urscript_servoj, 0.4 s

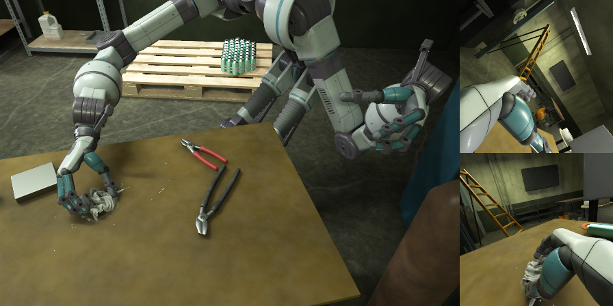R joints 103 17 -75 82 53 -33 68, 870 250 25, -5 71 -70, 96 22 15, 61, tips 23 18 154, 30 98 155, 5 100 155. L joints 23 24 81 133 79 -69 71, 402 639 282, 88 -47 -1, -47 -88 3, 119, tips 21 13 152, 30 -130 154, 6 -130 154. Torso joints 281. Camera 951 915 675, -46 -60 -66, -78 62 -2
servoj([1.7994, 0.2959, -1.3172, 1.4245, 0.9183, -0.5695, 1.1939]) # right
rq_move(125) # right
set_thumb([0.023, 0.018, 0.154]) # right
set_index([0.030, 0.098, 0.155]) # right
set_middle([0.005, 0.100, 0.155]) # right
servoj([0.4049, 0.4266, 1.4113, 2.3217, 1.3853, -1.2096, 1.2404]) # left
rq_move(0) # left
set_thumb([0.021, 0.013, 0.152]) # left
set_index([0.030, -0.130, 0.154]) # left
set_middle([0.006, -0.130, 0.154]) # left
set_torso([0.281])

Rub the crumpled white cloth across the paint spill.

servoj([1.6798, 0.3795, -1.2502, 1.7203, 0.6964, -0.7156, 1.3716]) # right
rq_move(156) # right
set_thumb([0.021, 0.021, 0.153]) # right
set_index([0.030, 0.097, 0.155]) # right
set_middle([0.005, 0.097, 0.155]) # right
servoj([0.4044, 0.4270, 1.4116, 2.3221, 1.3839, -1.2098, 1.2414]) # left
